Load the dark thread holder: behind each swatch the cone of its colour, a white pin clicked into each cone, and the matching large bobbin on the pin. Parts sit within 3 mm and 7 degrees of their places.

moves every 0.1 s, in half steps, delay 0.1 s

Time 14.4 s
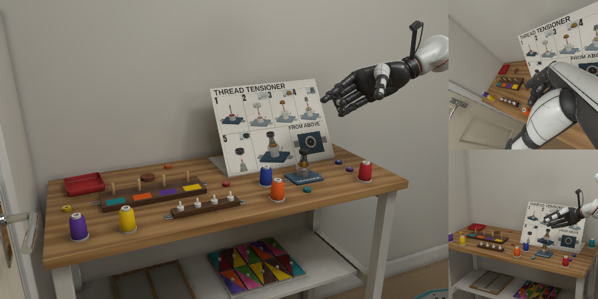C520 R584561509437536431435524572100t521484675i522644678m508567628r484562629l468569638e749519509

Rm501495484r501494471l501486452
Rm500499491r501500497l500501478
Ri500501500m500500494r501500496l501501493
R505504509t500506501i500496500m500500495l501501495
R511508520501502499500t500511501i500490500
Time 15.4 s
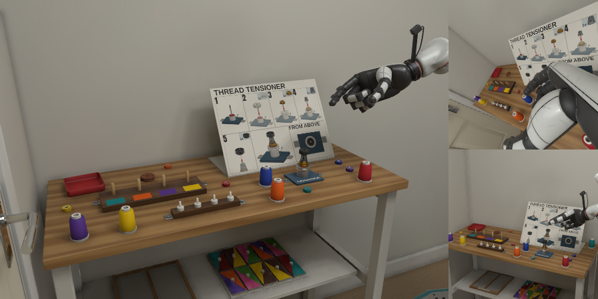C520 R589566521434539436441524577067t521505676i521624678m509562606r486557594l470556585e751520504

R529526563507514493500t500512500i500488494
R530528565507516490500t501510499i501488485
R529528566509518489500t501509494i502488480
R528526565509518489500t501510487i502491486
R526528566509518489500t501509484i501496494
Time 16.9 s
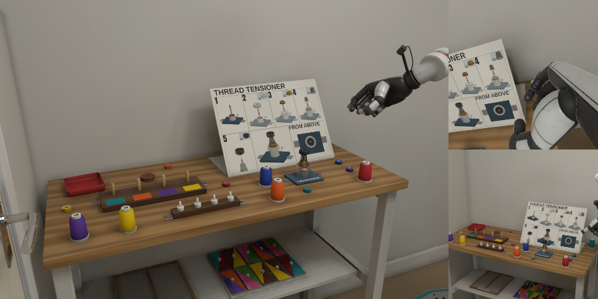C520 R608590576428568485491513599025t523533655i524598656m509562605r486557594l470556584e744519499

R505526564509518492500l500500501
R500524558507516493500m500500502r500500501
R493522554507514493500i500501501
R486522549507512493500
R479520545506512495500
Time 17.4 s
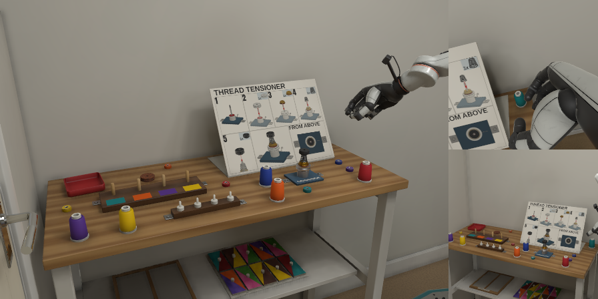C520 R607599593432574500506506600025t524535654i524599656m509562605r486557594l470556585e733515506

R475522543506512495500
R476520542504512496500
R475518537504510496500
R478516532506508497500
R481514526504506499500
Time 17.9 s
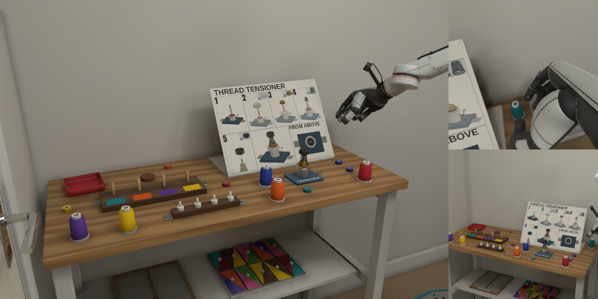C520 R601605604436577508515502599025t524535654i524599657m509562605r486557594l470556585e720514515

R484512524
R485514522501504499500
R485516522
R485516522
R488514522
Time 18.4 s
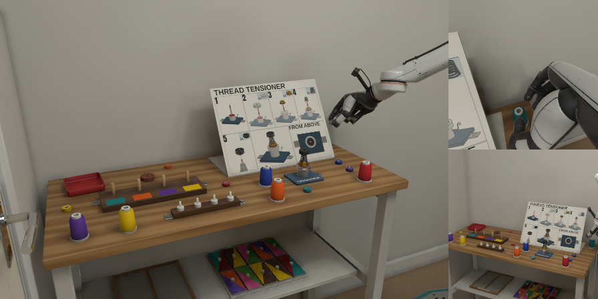C520 R597609610438577510517501599025t524535654i524599657m509562605r486557594l470556585e712515520

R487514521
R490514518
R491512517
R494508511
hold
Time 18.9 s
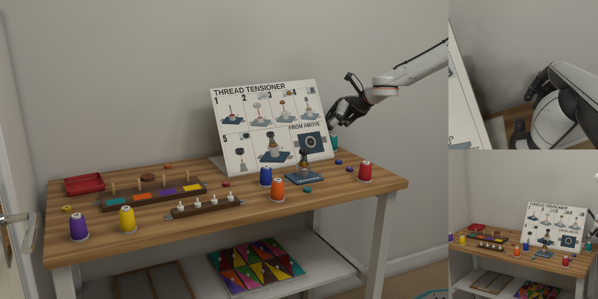C520 R593614616437577510517501599025t524535654i524599657m509562605r486557594l470556585e706516524

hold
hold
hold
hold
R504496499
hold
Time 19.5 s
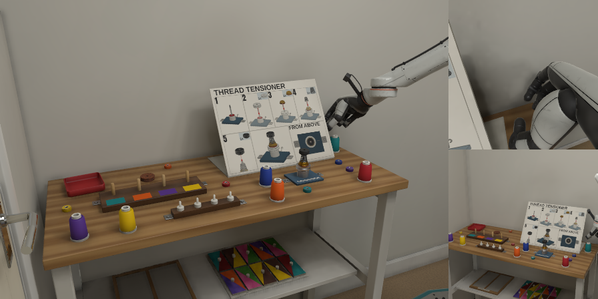C520 R593613616437577511517500598025t524535654i524599657m509562605r486557594l470556585e707516524

hold
hold
R501480499501498499500
R503462492500494497500
R508458476499492496500
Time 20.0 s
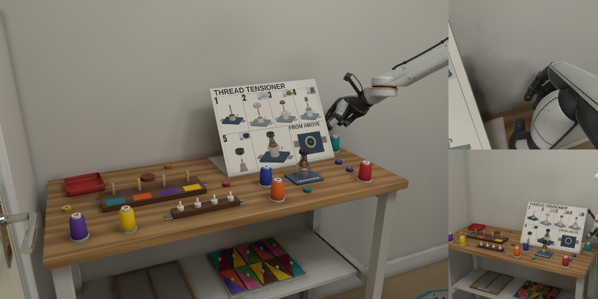C520 R594609615438578510515500599025t524535654i524599657m509562605r486557594l470556585e709515523

R513468461500490494500
R516484441499486493500
R519502430497484491500
R518522437499484493500
R513538455500486494500
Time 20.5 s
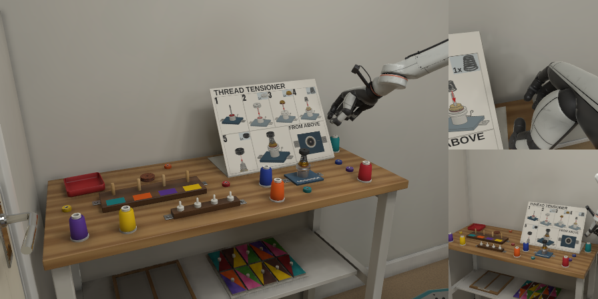C520 R598606601442581503505500600025t524535654i524599657m509562605r486557594l470556585e719514516

R506542475499492496500
R503534489497496497500
R503520497
hold
hold
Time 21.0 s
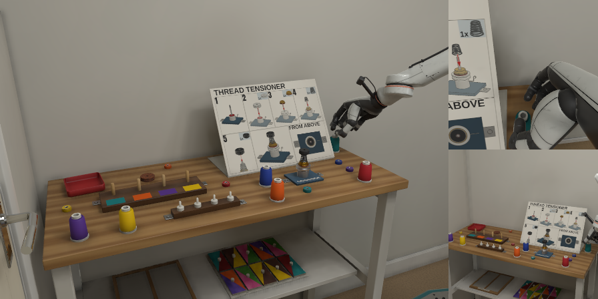C520 R599615596444583500500500600025t524535654i524599657m509562605r486557594l470556585e717514516

hold
R501510499
R502524496
R500534497
R501536499
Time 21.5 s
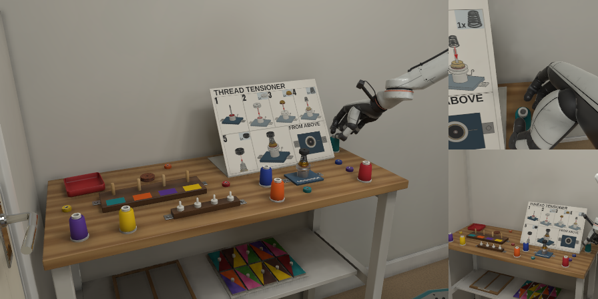C520 R599619595444583500500500600025t524535654i524599657m509562605r486557594l470556585e715514518

R503530500
R503516500
hold
hold
hold
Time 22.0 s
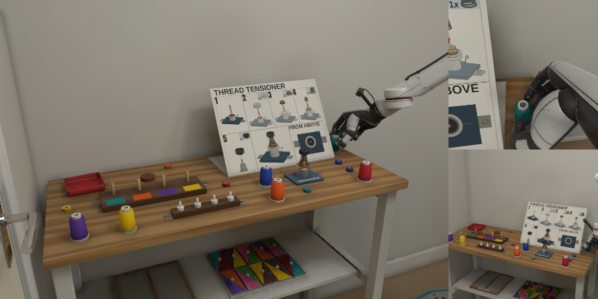C520 R599624595444583500500500600024t524535654i524599657m509562605r486557594l470556585e713514519

Rt500506500i500495500
hold
Ri500495500
Rt499497500i500498500
Rt500502499i501494498m500500498r500500498l501500498
Rt501509496i502489495m500499495r500500496l501500496
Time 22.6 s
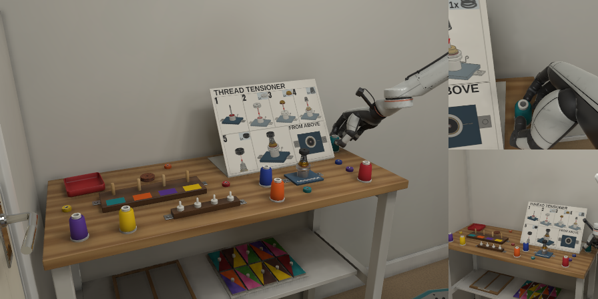C520 R599624595444583500500500600019t524538654i524594657m509562605r486557593l470556584e713514519

Rt502515495i503485493r500500496
Ri502488494m500500495r500500496l501501496
R500492500t501515496i502486495m500500495r500500496l501501496
R500478500r500501496
R501458499t501514495i502487495m500500496r500501496l500501497
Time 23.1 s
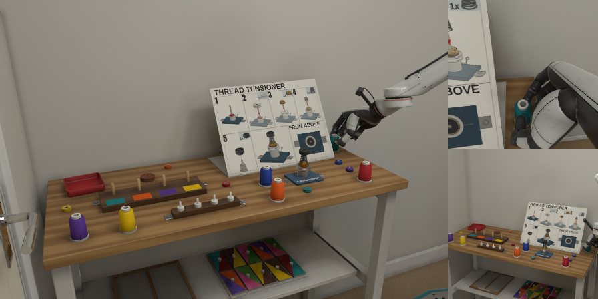C520 R599622595444583500500500600015t524540654i524592656m509561596r486557586l470557578e714514518

R504436496t501513495m500500496r500501496l500501497
R507422488500504500500t501512496i502488495m500500496r499501496l500501497
R509416480500510500500t501511496i502489495m500501496r499501496l500501497
R509424475500520500500t502510497i502490496
R508440473499528499500m500502498r500502498l500501498
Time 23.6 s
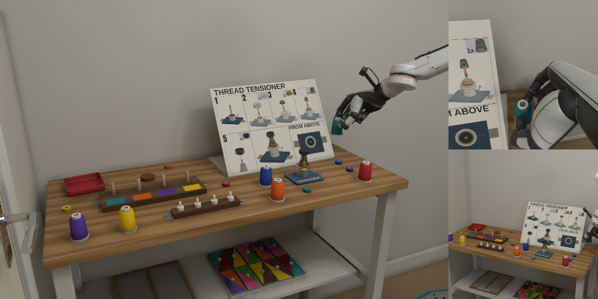C520 R601600591444582507512500599016t524540655i525592656m509562590r486558580l469559573e725514512

R505452476499534499500t501509496m500502498
R505458476499536499500i501491496r500502499
R506458475499536499500t500509497r499502499
R508456476499536499500
R506458478500530500500
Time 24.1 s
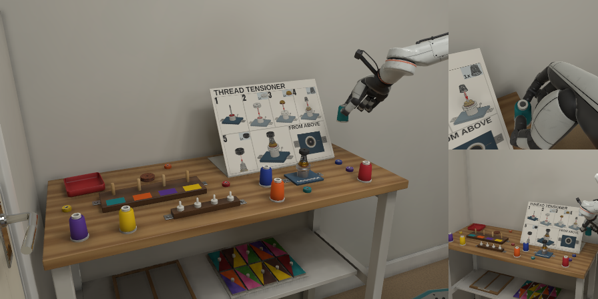C520 R603588586449583525544500590017t524540654i524592656m509564589r485561579l469559572e724514514

R505462479500524500500
R503474486499514499500
hold
R501498501500502500500
hold
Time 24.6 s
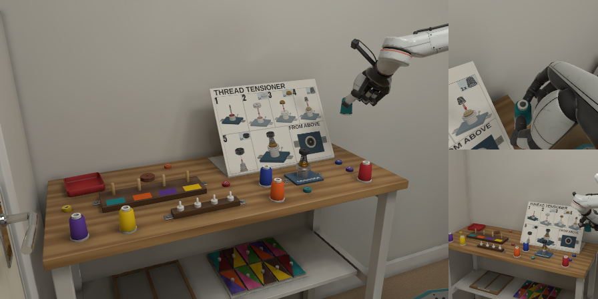C520 R604584583452583529552500585017t524540654i524592656m509564589r485561579l469559572e721514515

Rt501508497i501492497
B500501500
B501506500
B503512500
B504518500
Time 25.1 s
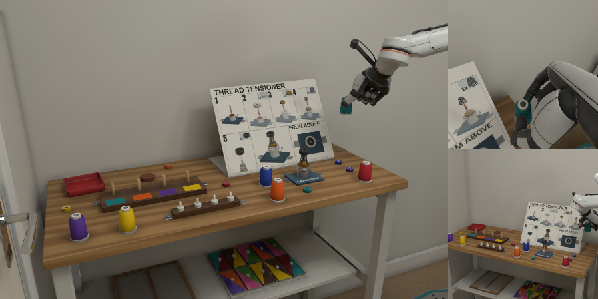C520 R601584581452583529552500585017t524540654i524592656m509564589r485561579l469559572e719514513

B505525500
B507531500
B508536500
B509540500
B510546500
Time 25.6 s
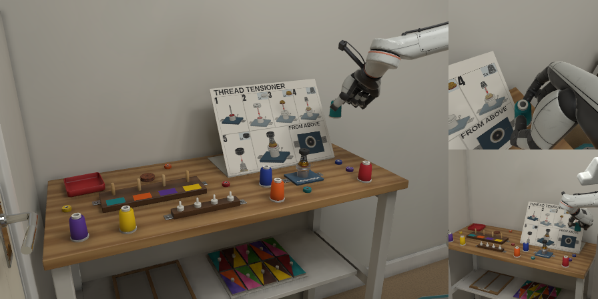C520 R588584571452583529552500585017t524540654i524592656m509564589r485561579l469559572e705514502

B511550500
B512554500
B513559500
B513562500
B514564500
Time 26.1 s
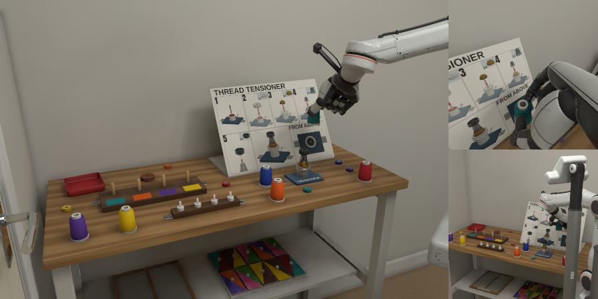C520 R561584548452583529552500585017t524540654i524592656m509564589r485561579l469559572e681514482

B515568500
B515569500
B515570500
B515570500
B516573500
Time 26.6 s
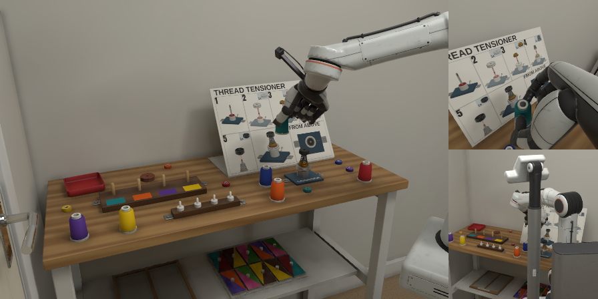C520 R533584526452583529552500585017t524540654i524592656m509564589r485561579l469559572e651514457

B516570500
B516570500
B515568500
B514567500
B513562500
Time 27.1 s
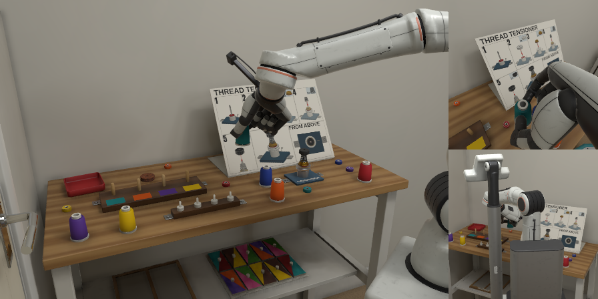C520 R503584501452583529552500585017t524540654i524592656m509564589r485561579l469559572e620514433

B513559500
B513556500
B512552500
B510548500
B509543500
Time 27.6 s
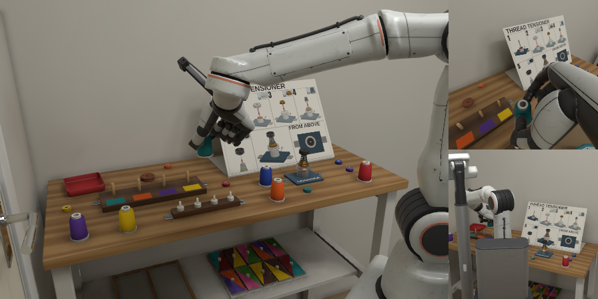C520 R479584482452583529552500585017t524540654i524592656m509564589r485561579l469559572e597514414

B508538500
B507531500
B506526500
B504520500
B503513500
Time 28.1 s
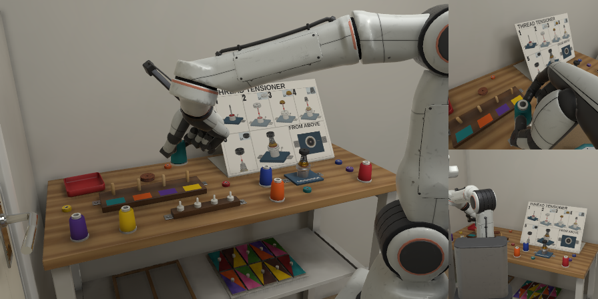C520 R466584471452583529552500585017t524540654i524592656m509564589r485561579l469559572e584514403

B502507500
hold
hold
hold
R487502509
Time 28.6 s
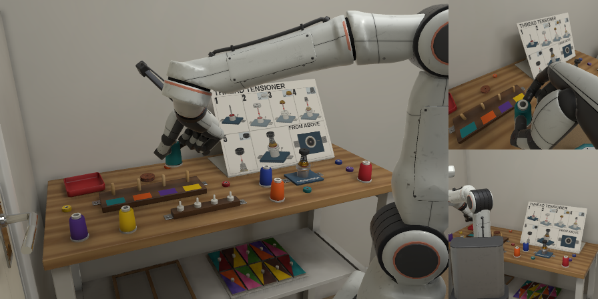C520 R465584471452583529552500585017t524540654i524592656m509564589r485561579l469559572e582514402

R470506520
R449512534
R435514542
R426518547
R423518550
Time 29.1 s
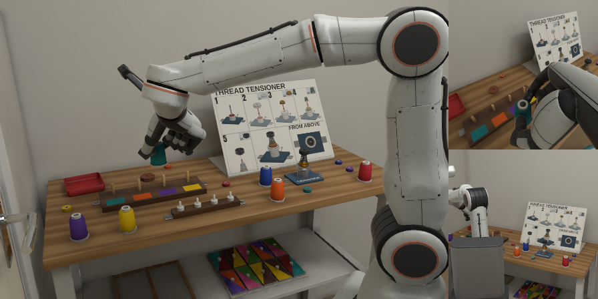C520 R450588480453583529552500585017t524540654i524592656m509564589r485561579l469559572e565516406

R422518551
R420522553
R421526550
R426528547
R429532544
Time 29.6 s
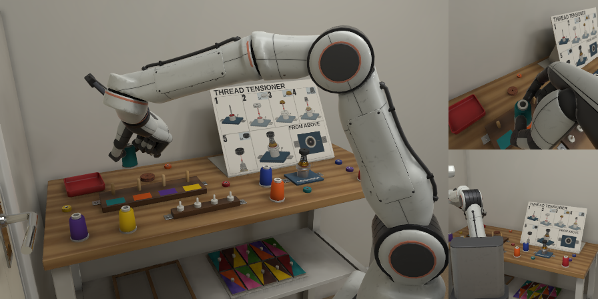C520 R426596494453584529552500585017t524540654i524592656m509564589r485561579l469559572e542524414

R436536540
R454540532
R470542523
R485534511
R496526504
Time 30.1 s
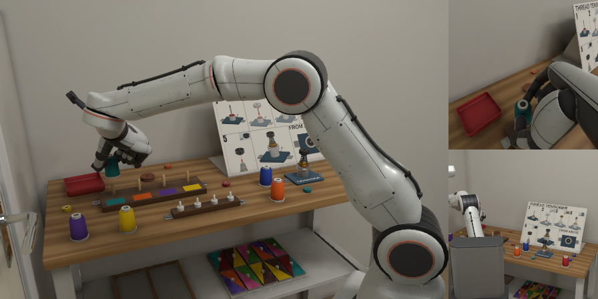C520 R416607501453583529552500585017t524540654i524592656m509564589r485561579l469559572e529533420

R503512500501498501500
R503504500
hold
hold
R501498499
R502500496
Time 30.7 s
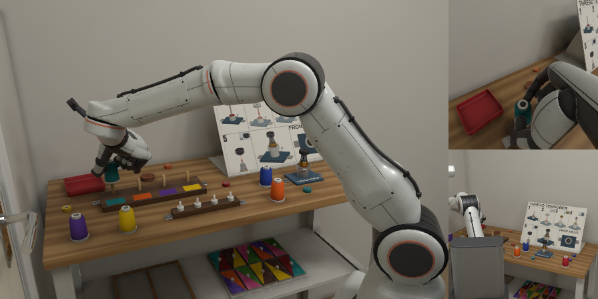C520 R416609500452583529551500586017t524540654i524592656m509564589r485561579l469559572e529533420

R502502496
R501504499
R503508500
R504512502
R504518502
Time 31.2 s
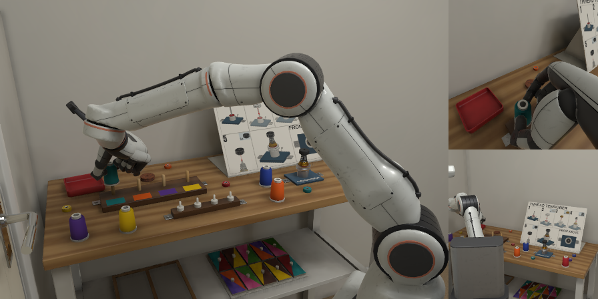C520 R416611500452583529551500586017t524540654i524592656m509564589r485561579l469559572e528534420

R503524500
R503528500
R503528500
R503522500
R503514500
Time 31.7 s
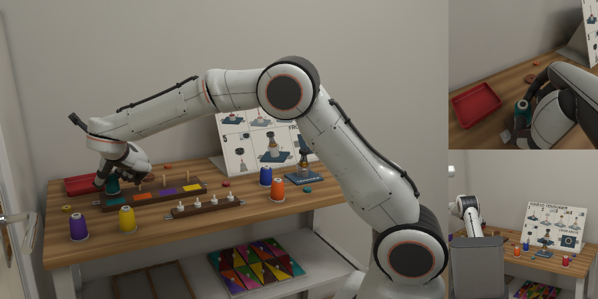C520 R416618500452583529551500586017t524540654i524592656m509564589r485561579l469559572e527535420

hold
R503498500t502509497
hold
hold
Rt500504499i500496499
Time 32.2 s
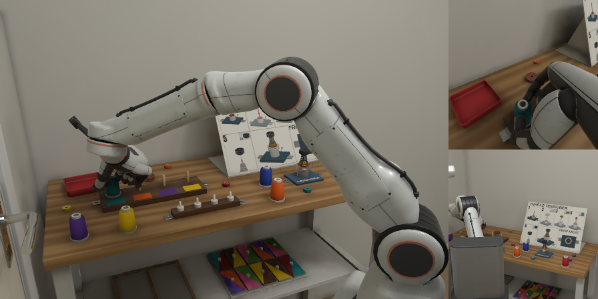C520 R416619500452583529551500586017t525540654i524592656m509564589r485561579l469559572e527535420

Rt499500500i500499500
Rt499499500i500501500
Rt500498500i500501500
Ri500502499
Rt500497500i500503499
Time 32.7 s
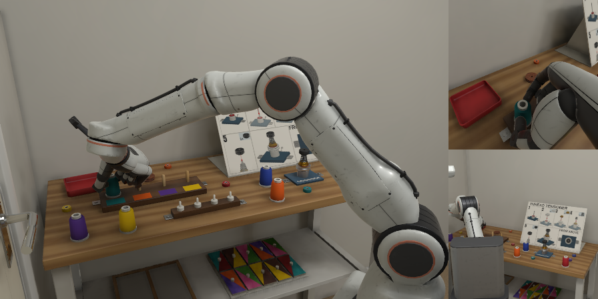C520 R416619500452583529551500586021t524537654i524594657m509564589r485561579l469559572e527535420

hold
Rt500499500i500502500m500499503r500499502l500499502
Rm500498509r500498506l501498505
Rm500497511r501495507l502496506
R503490500t500499500i500502500m500498510r500498508l501498507
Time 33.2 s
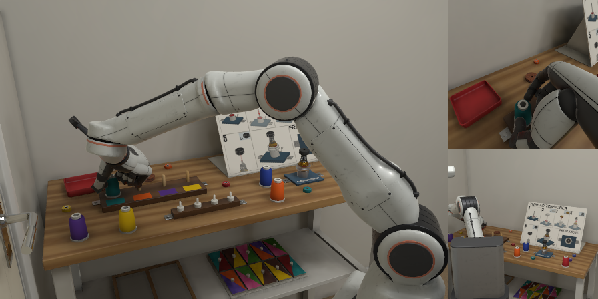C520 R416619500452583529551500586022t524536654i524597656m509562597r486558585l469557577e527535420

R503472500m500500507
R507460499m500501505r500501505l500500505
R517460498500502500500r500500503
R538466500500504500500r500500503
R562472499500506500500m500500501l501500501
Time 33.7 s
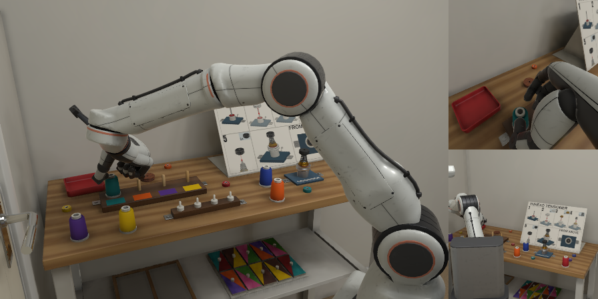C520 R419611500453583530553500585025t524534654i524599656m509562605r486557592l469556584e531532419

R584480498500510500500r500500502
R596486497500514500500
R601492496500516500500
R603494496500518500500
R602498498500518500500
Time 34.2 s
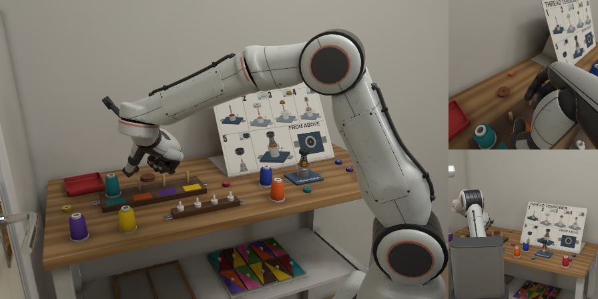C520 R444607500455582536562500578025t524534654i524599656m509562605r486557594l470556584e548522415

R603500499500520500500
R602500498501522499500
R603500496501522499500
R603500496501522499500
R601500496500524500500
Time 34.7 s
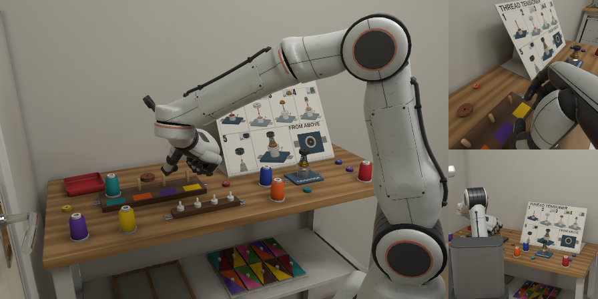C520 R475607499462581545577500564025t524534654i524599656m509562605r486557594l470556584e563516410

R601500496500524500500
R602500498501522499500
R602500498501522499500
R602502498500522500500
R605502498500522500500
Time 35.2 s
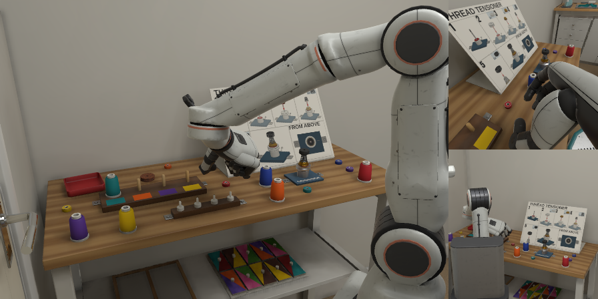C520 R500607499470580552587501550025t524534654i524599656m509562605r486557594l470556584e577514404

R602504498500520497500
R599506498500518497500
R599508498501516499500
R592512499501514499500
R575518498501510499500
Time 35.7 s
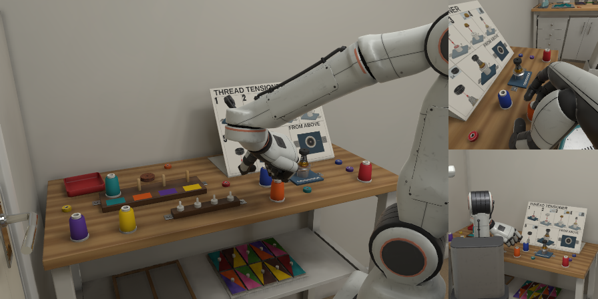C520 R527609499477580556593501537025t524534654i524599656m509562605r486557594l470556584e590515396

R548522499500506500500
R525524501
R507520502500504497500
hold
R500502500
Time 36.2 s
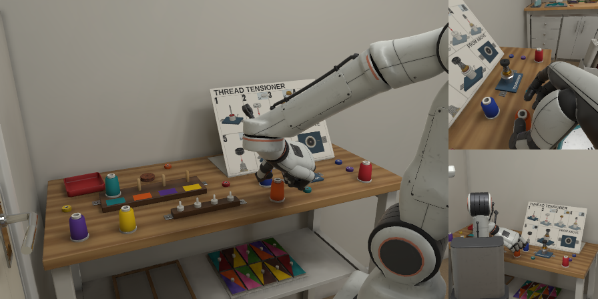C520 R534614499479579557594500534025t524534654i524599656m509562605r486557594l470556584e591515395

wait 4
R500500500
hold
R499500501
hold
R500500500
R501502499
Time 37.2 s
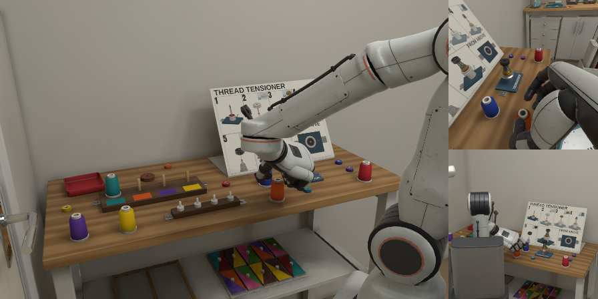C520 R534614499480580557594500534025t524534654i524599656m509562605r486557594l470556584e590515396

R501512501
R501522504
R501532504
R501536501
R500526500
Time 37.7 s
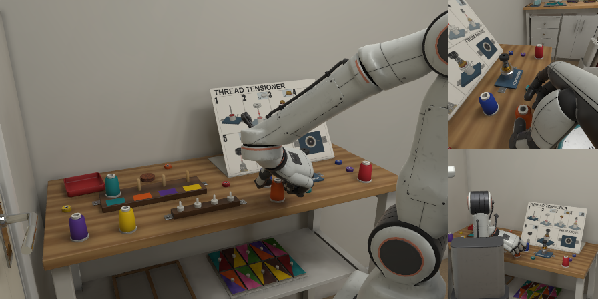C520 R534621500480580557594500534025t524534654i524599656m509562605r486557594l470556584e586514399

R500514500
R501506499
hold
hold
Rt500504500i500498500
Rt500506500i500495500
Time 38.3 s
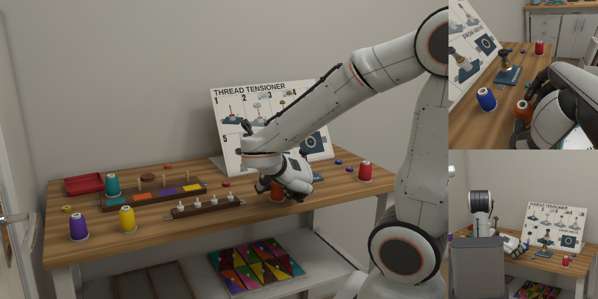C520 R534623499480580557594500534024t524535654i524599656m509562605r486557594l470556584e585514399

hold
Ri500495500
Rt500497500i500499500
Rt500503498i501495498m500500498r500500498l500500499
Rt501509496i502490495m500499495r500500496l500500496
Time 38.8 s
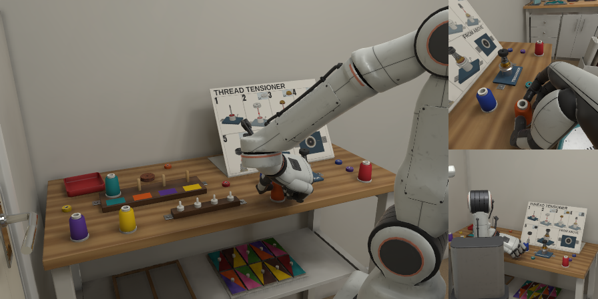C520 R534623500480580557594500534019t524538655i524594656m509562605r486557594l470556584e585514399

Rt502515495i503486494r500500496l501500496
R500498500m500500495r500500496l501501496
R500486500t502515495i502486495m500500495r500500496l501501496
R499472501500498500500r500500496
R493458501500496500500m500500496r500501496l500501497
